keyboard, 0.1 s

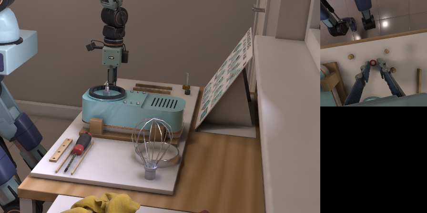R -130 608 1671, -1 100 0, 4 0 100, 28. Base. Camera 1366, 2 35 93, 100 -6 0

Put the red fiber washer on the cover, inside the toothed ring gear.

> d1 w10
